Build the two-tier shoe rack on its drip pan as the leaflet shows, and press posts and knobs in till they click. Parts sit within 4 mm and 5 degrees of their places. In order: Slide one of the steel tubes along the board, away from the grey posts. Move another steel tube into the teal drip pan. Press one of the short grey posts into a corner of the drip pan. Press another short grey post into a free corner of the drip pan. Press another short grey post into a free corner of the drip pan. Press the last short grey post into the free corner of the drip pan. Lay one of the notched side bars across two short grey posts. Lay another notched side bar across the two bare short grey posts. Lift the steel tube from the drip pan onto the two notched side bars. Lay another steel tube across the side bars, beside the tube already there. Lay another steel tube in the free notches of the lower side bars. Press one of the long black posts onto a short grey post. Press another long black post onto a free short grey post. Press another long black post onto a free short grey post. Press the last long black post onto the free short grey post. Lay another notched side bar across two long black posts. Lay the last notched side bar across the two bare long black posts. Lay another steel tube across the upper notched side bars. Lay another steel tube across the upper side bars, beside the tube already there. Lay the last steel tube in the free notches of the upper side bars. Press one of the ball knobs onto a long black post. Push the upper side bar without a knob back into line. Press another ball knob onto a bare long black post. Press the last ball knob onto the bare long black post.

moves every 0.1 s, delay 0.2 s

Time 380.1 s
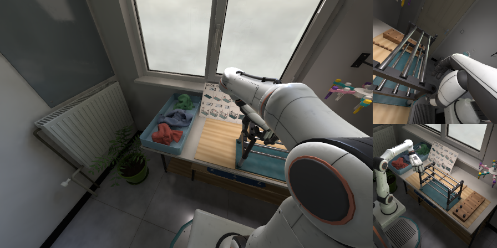C543 R583610347513599492584485448066t521523676i533610678m509610678r486557594l470555584e547535263

R505499496
R504499497
R504499497
R504500497t499500501
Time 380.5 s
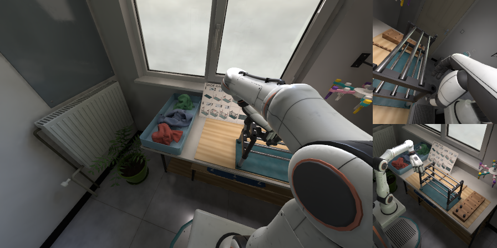C543 R585610346513599492584485448066t522523676i533610678m509610678r486557594l470555584e547535262

R503500497
hold
Rt500501500
hold
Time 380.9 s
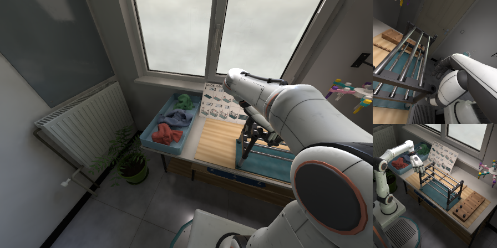C543 R586610345513599492584485448066t521522677i533610678m509610678r486557594l470555584e547535261

hold
R498499501
R495499502
R495497503
R496495502501500501500
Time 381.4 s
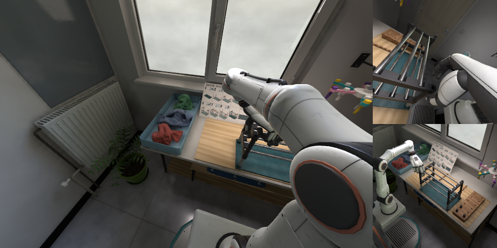C543 R585610346513599492584485448066t521523677i533610678m509610678r486557594l470555584e547535262

R497489501
R498482500
R499479500500500500500
R500480500
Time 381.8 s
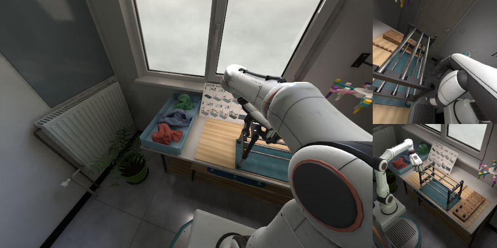C543 R584605347513599493584486447066t521523677i533610678m509610678r486557594l470555584e547535262

R500488499
R500496499
hold
hold
